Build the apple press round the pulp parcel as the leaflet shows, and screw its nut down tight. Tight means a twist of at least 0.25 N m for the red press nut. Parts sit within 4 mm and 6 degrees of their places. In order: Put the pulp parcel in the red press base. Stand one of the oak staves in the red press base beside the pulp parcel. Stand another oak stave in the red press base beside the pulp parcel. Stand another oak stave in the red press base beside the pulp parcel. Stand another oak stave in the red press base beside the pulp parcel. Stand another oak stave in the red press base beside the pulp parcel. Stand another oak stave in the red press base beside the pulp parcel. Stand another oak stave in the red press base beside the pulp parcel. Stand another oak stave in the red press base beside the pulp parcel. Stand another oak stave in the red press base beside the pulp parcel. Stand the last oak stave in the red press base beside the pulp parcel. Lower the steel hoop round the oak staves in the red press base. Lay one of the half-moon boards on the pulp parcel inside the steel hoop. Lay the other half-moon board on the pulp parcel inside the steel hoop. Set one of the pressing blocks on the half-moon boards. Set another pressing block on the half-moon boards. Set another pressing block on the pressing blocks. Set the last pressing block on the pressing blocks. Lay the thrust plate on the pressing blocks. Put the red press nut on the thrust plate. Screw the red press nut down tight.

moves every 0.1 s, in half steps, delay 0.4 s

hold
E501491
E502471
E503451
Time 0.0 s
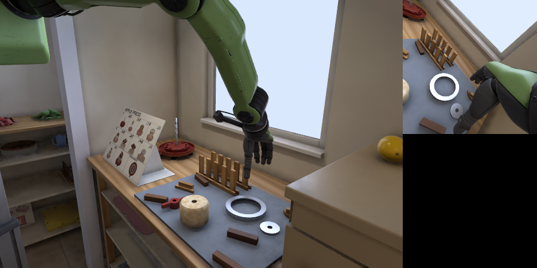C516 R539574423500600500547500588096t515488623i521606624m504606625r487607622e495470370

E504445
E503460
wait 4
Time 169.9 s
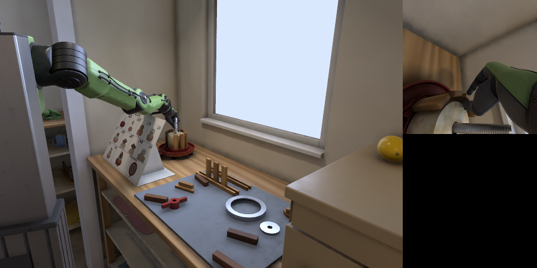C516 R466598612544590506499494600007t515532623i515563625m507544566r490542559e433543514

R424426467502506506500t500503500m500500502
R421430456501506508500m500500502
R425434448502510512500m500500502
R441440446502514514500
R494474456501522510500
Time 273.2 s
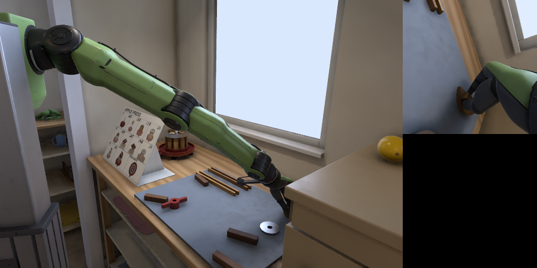C516 R575622445541587474553500585003t515533624i516559625m507544567r490540559e487535427

R518462584507516479500
R520472597511516472500m500501499r500501499
R519474600511520472500
R514468598511524472500
R507462594508526476500
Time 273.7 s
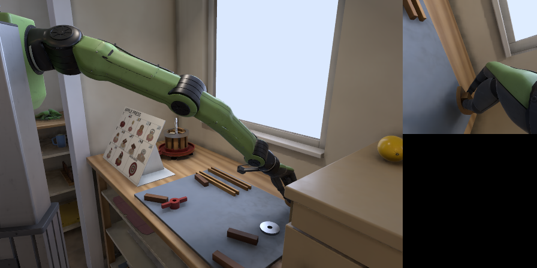C516 R578613453543585470560498580003t515534624i516559625m507544563r490542557e492525428

R501456590508530480500
R493452583506532486500
R485446576506534488500
R477444569504536494500
R470442561504536500500
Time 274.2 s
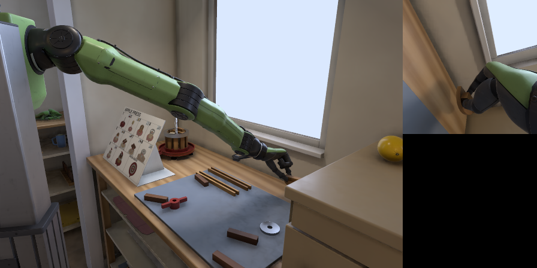C516 R582605477556576468572476565003t515534624i516559625m507545563r490543556e490530439

R461444557503536505500
R454442553503534510500
R448442549502534517500
R442440546501532521500
R438440543502528523500
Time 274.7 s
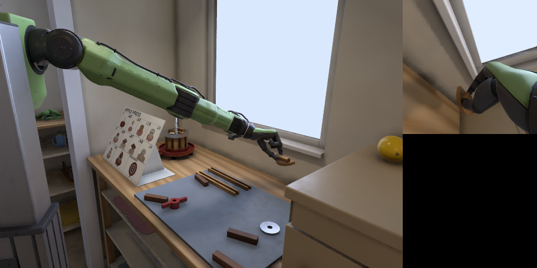C516 R576591495547576454587469539003t515534624i516559625m507545563r490543556e486533455

R435438540503526525500
R433436537503522530500
R435438531503518530500
R458460518501510520500
hold
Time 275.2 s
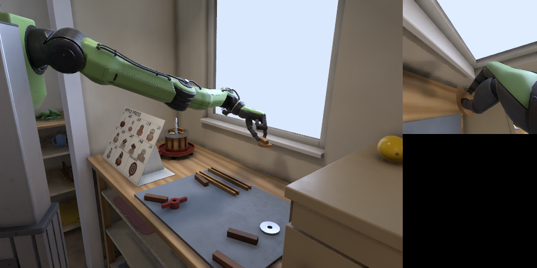C516 R560576508519582447598485512003t515534624i516559625m507545563r490543556e483529470

hold
R501500497500502500500
hold
hold
hold
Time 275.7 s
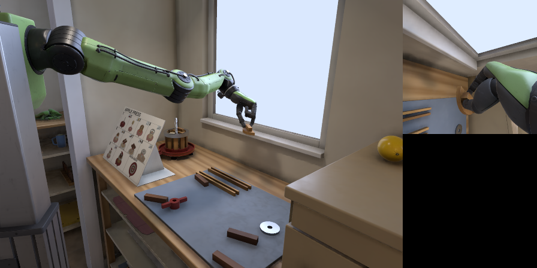C516 R549566513500584446600501501003t515534624i516559625m507545563r490543556e481524478

hold
hold
R500502500
hold
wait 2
R519500466496506500500
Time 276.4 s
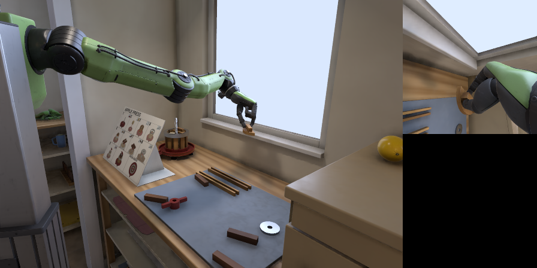C516 R549567513499584447600501501003t515534624i516559625m507545563r490543556e481524478

R540502430490514498500
R548500410488518499500
R542500416490518498500
R525498446493512499500
hold
hold
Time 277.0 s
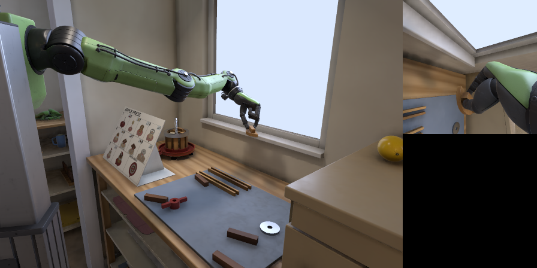C516 R553567506497583444600501496003t515534624i516559625m507545563r490543556e483522477

hold
Rt502511497r500501500
B500500506
B500500516
B500500530
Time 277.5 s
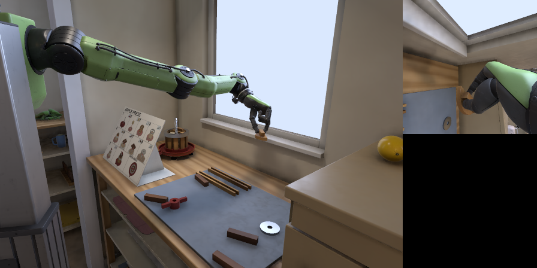C516 R559567494493580440599500487003t515534624i516559625m507545563r490543556e484520475

R495498504 B500500543
B500500554
B500500562
R498500501 B500500569
B500500575
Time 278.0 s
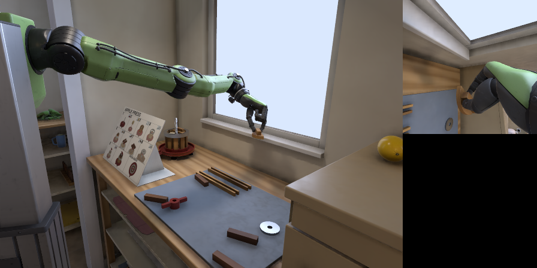C516 R555567502495580440600500492003t516534624i516559625m507545563r490543556e482520479

R497498503 B500500579
B500500581
R498498500500500500500 B500500580
B500500578
B500500573
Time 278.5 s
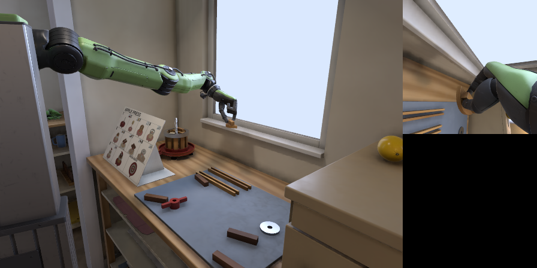C516 R530567541509580440599500514003t516534624i516559625m507545563r490543556e464520502

B500500567
B500500558
R502500498 B500500548
B500500537
R504500499 B500500526
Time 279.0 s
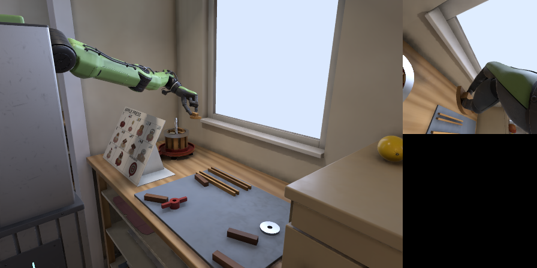C516 R487567580525580445591500542003t516534624i516559625m507545563r490543556e435520524

R504498499 B500500513
R504498499
hold
hold
hold
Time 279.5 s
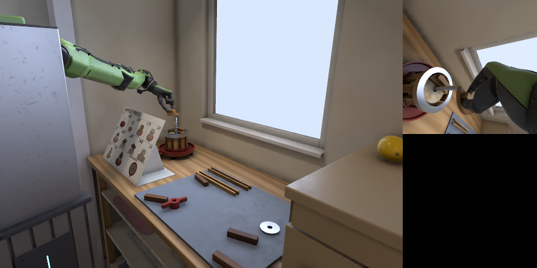C516 R458567596534580450583500556003t516534624i516559625m507545563r490543556e416520532

hold
R498502499
R500512500e500512500
R501528498e500530500
R500544500e500542500
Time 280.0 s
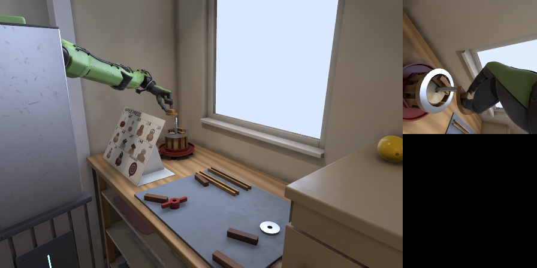C516 R458567596534580450583500556003t516534624i516559625m507545563r490543556e415520533

R500552500e498548499
R500554500e498548499
R500548500e500546500
R500540500e500544500
R500526500e502536501
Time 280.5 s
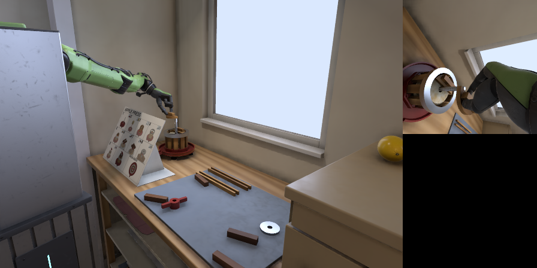C516 R458572596534580450583500556003t516534624i516559625m507545563r490543556e415525533

hold
hold
hold
hold
R498502499
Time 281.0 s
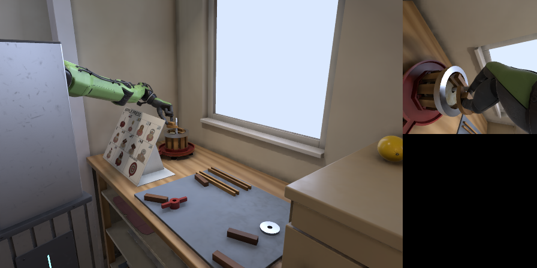C516 R458584596534580450583500556003t516534624i516559625m507545563r490543556e415537533

R499508502502500501500
R499526510505496504500
R501540517509492507500
R502540513507494504500
R505530505506498502500
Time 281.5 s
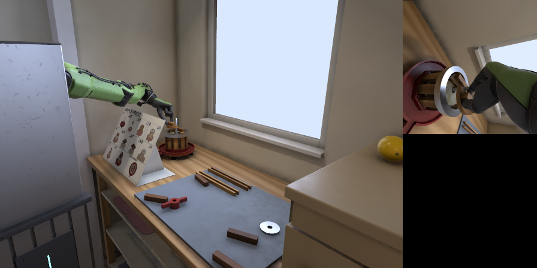C516 R458584596534580450583500556003t516534624i516559625m507545563r490543556e415537533

R502524501504498501500
R500518500
R500510500
hold
hold
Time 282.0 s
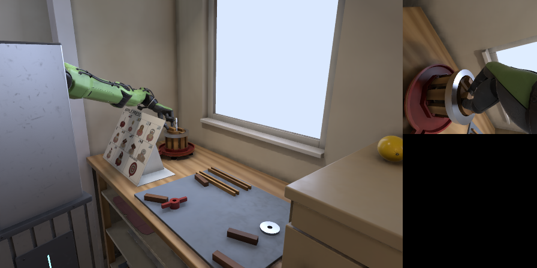C516 R458593599533583456581499559003t516534624i516559625m507545563r490543556e413539533

Rt501507498i501493498
Rt500502500i500498500
R500504500t500499500i500501500
Rt500498500i500503500
Rt501496500i500504500
hold
Rt501496500i500504500
hold
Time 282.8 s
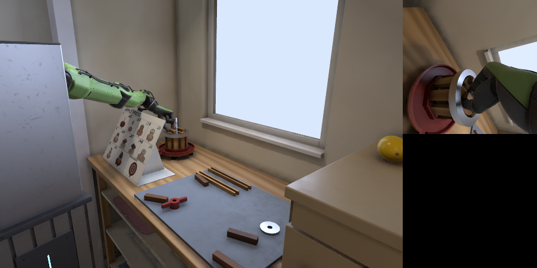C516 R458595599533584457580499560004t515533625i516560626m507545563r490543556e413539533

hold
hold
R500496500i500499500
R500484500500502500500
R500468500498502499500
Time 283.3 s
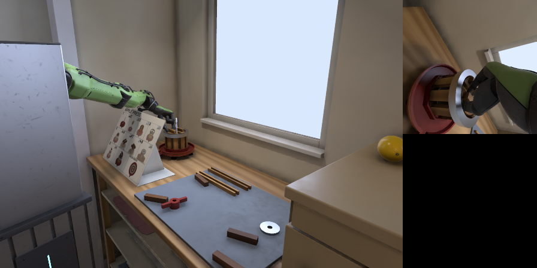C516 R459595599533584457580499560010t515529624i516564625m507545563r490543556e413540533

R500452500498502499500m500499503r500499503
R500448500498502499500t499500500i499501500m500499506r500499505
R500466500r500499505
Rt499501500m500498505r500499505
R499500498m499500506r500499504
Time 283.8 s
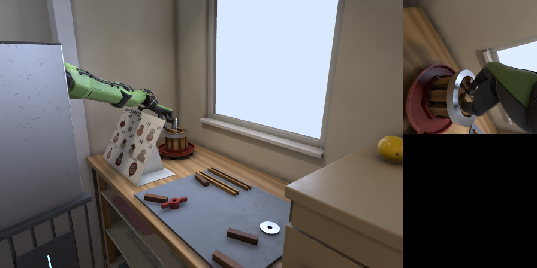C516 R459592599533584456581499559011t516528624i516564625m507545563r490543556e413538533

Rr500498504
R498488499t500493500i500506500
R499450502499500498500t500485500i500515500m500500502
R501412502t500478500i499522500m500500501
R502396501t500474500i499526500
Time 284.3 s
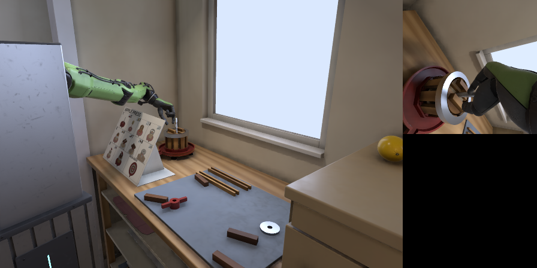C516 R459585600533583455581500558010t515529624i515565625m507542570r490541563e415536533

R501396498t500476500i500523500
R500396494502500501500t501481499i501516499
R500396492502498501500i501509498
R499398489502496501500t500496499
R500398485504496501500
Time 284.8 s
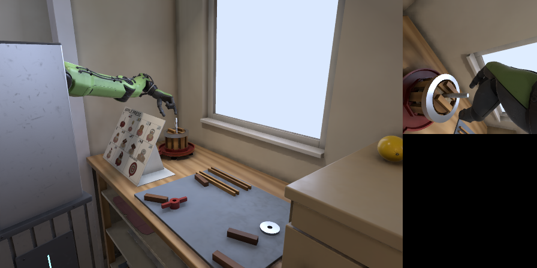C516 R459570600534583455581499559043t515507625i515588626m506543574r490540566e418531533

R501398484506496500500
R501410482506496500500
R499448487
R500484494
hold
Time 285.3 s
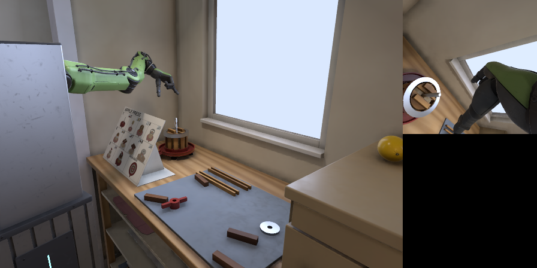C516 R459544598534584458580498560069t515489623i515601625m506543574r490540566e423522532

hold
hold
hold
R499494498
R500482500e500482500
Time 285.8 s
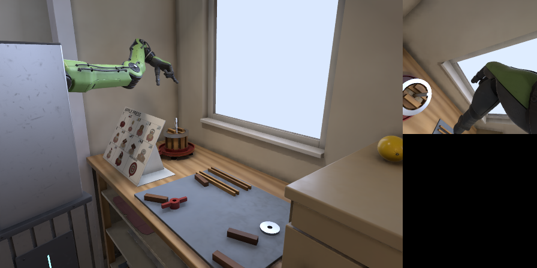C516 R459532596535585460579496562069t515488623i515601625m506543574r490540566e426518531

R500464500e500464500
R500450500e500452500
R498442499e502450499
R498442499e502450499
R499448502e500452500
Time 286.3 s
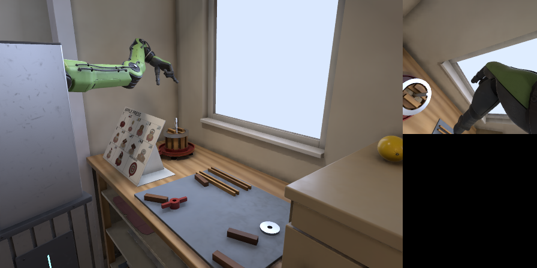C516 R459530596535585460579496562069t515488623i515601625m506543574r490540566e426517531

R499452502e500454500
R499454502e500454500
R499456502e500456500
R500464500e498458501
R500478500e498472501
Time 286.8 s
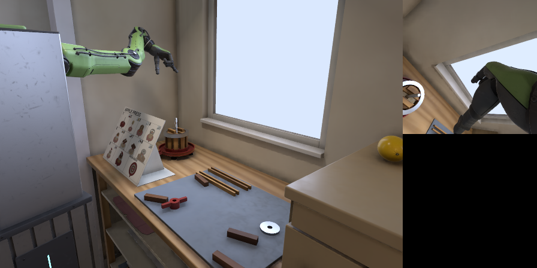C516 R459516596535585461578496562069t515488623i515601625m506543574r490540566e426504531

hold
hold
hold
hold
hold
